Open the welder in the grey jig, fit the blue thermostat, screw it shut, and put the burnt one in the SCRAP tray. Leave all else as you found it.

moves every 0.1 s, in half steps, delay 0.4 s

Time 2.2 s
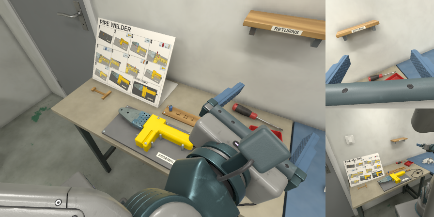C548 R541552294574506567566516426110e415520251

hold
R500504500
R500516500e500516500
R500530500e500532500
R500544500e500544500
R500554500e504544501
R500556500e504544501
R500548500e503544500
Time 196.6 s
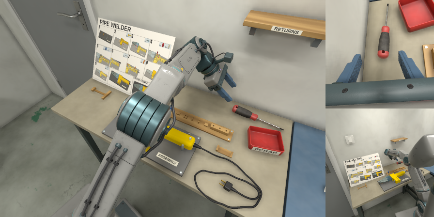C548 R568621375568570478455517413066e491576309

hold
hold
hold
R507522498496500502481
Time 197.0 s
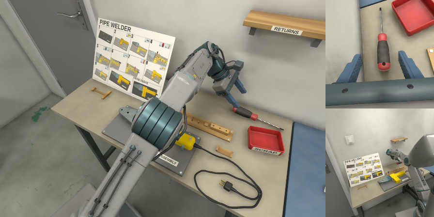C548 R574625372566571474446521419066e495580310

R517544496493500505500
R526564493492500506500
R526564491493500505500
R522556492
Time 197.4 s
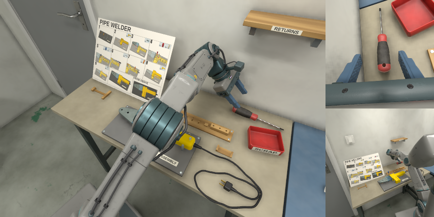C548 R575625372566571474446520419065e495580310

R515540494
R508518496
R501506498
hold
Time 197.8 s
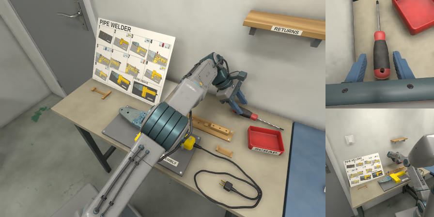C548 R580639371563571470445514418047e499587312

hold
R500500500500500500460
R500500500500500500460
R500500500500500500468
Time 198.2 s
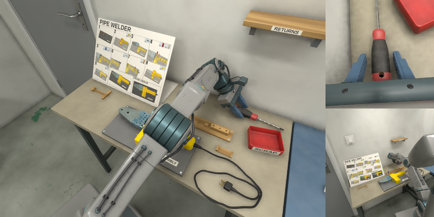C548 R581641370563571470445514418047e500587312

hold
hold
hold
R500476500
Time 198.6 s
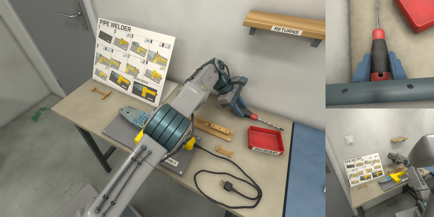C548 R581641370563571470445514418031e500587312

R498452496
R490438481
R478444464
R464454444501502498500e479430438
R452462429506506499500
R438454427522518505500
R426438436538532511500
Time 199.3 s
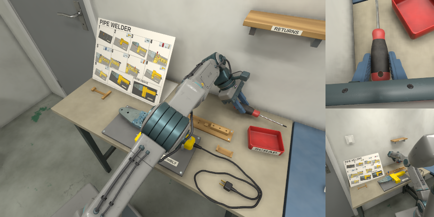C548 R580634369563572470445514418031e499584311

R417424449551548514500
R417418462557558516500
R420414477557564519500
R425414493553566524500
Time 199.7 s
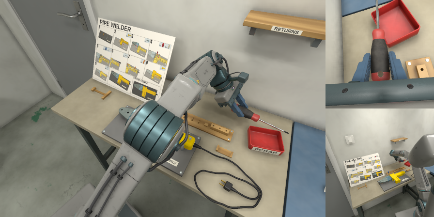C548 R569623354560575473438522424031e490564293

R438420518549570525500
R450424541545570527500
R462430565540568530500
R473440576534564531500
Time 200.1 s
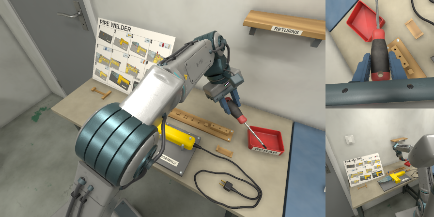C548 R552607347542590485413535466031e480555282

R482470578528560529500
R485502571521552525500
R490544546513532516500
R496576523506514508500
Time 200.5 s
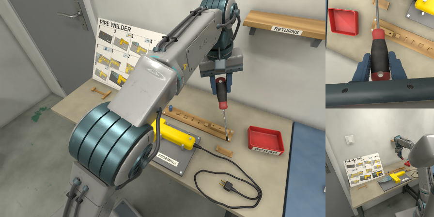C548 R542592356519598499404519521031e484560289

R497586503
R500580500e503490471
R500564500
R501546498
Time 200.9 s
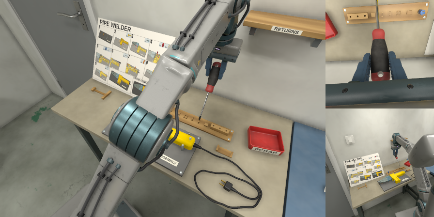C548 R540593368506599508413502549031e488566296

R498524499
hold
hold
hold
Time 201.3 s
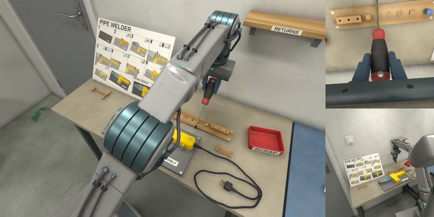C548 R540610369505599509414500551031e489563290

R492500488500500500508
R483500473
R478486461499500502500
R476474457495500503500
R475470455493500505500
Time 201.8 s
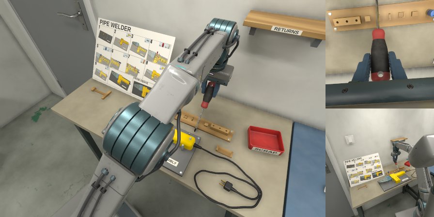C548 R540612369506599509414500551031e488562289

R473474454492500504500
R473480454492500504500
R472484456493500505500
R476488457495500503500
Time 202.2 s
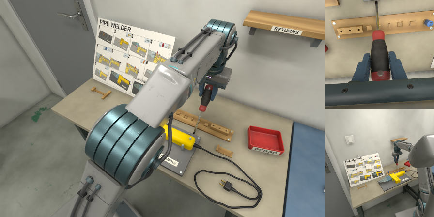C548 R535610361504600507414500551032e483557283

R476490460495500503500
R480498465495500503500
R483504470495500503500
R488504483
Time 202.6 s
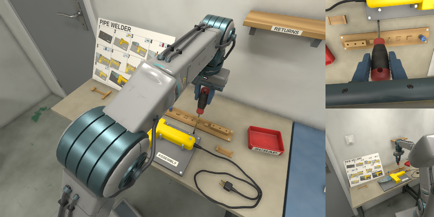C548 R530606352502600503414500551032e477553278

hold
hold
hold
R501478498499502502490
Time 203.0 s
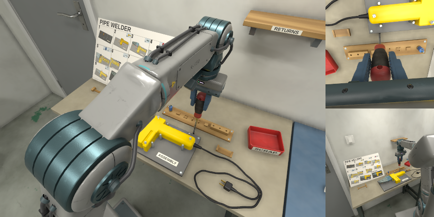C548 R526605346500600501414500551032e473551275

R501452498
R502426501500502500500
R499420502500504500500
R485430503
R465450505500504500500
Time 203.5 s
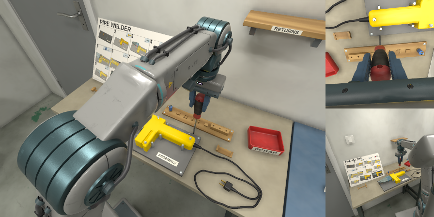C548 R526604345500600500414500551032e472551275

R440472510
R422492513500504500500
R405502514500504500500
R393502515500504500500
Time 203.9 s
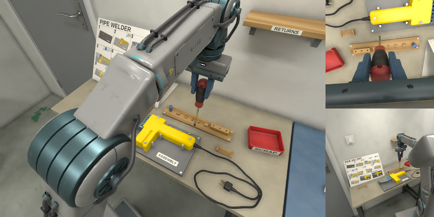C548 R525589345499600500415500553031e473552277

R399502515500504500500
R416502513500504500500
R437502510
R455500507500502500500
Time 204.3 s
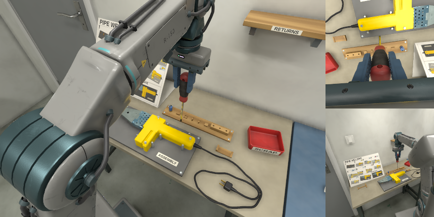C548 R510586347500600500417500555031e465549275

R476500504
hold
hold
hold
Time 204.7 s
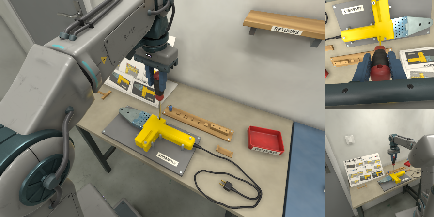C548 R492587350500600500418500557031e456546272

hold
R508496512
R515492523
R517492527
R515494520
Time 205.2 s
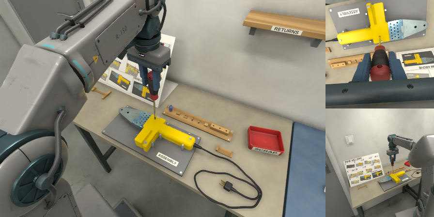C548 R489587350500600500418500558031e455546272

R508496512
hold
hold
hold
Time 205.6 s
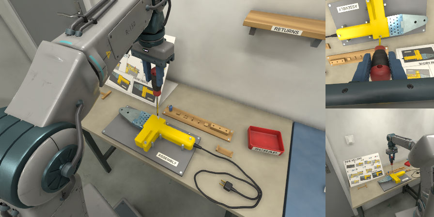C548 R492585355500600500418500558031e460548276

R498512499
R496522499500498500500
R497526500500492500500
R500522500500476500500
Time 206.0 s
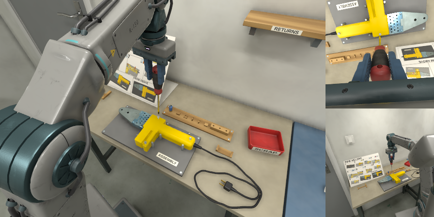C548 R492585356500600500418500558031e461548277

R501514498500438500500
R503506497502408501500
R503506500500428500500
hold
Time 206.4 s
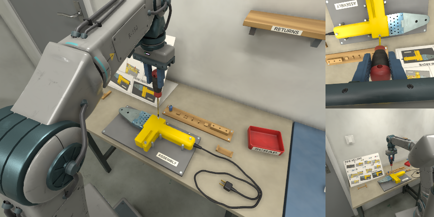C548 R492589356500600500416500554031e460548276

hold
hold
R499506502499542502500
R499506502497590500500e503500500
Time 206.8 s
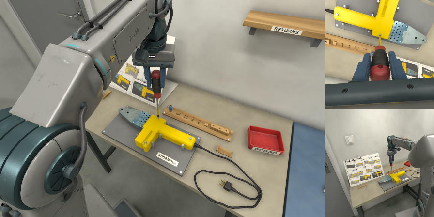C548 R492590355500600501401500513031e460548275

R496506502497620500500
R497506503500628500500
R497506503500630500500
R498506506500628500500
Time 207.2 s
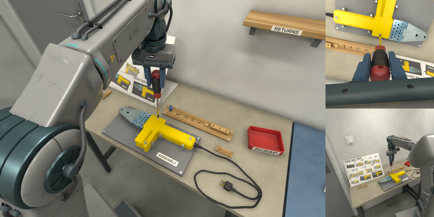C548 R492590355500600500409500541031e460548275

R501506506502628501500
R501506506502620501500
R501506506502580501500
hold
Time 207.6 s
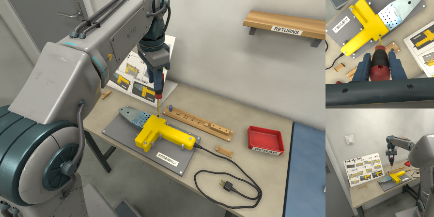C548 R492590356501600499474501597031e459547276

R500504503503508500500
hold
hold
R500504503503452500500
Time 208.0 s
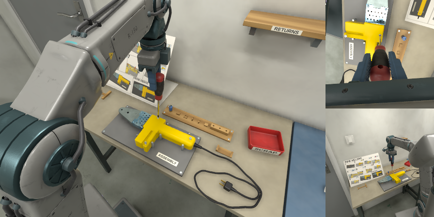C548 R492590356500600499530501595031e459548277

R499504502502406501500
R500504500503380503500
R500504500503378503500
R500504500502378501500
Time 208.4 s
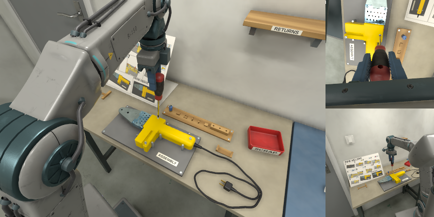C548 R492590356500600499521501598031e459548277

R500506500502378501500e511502493
R502506501502378501500
R503506500500386503500
R502506501500426500500
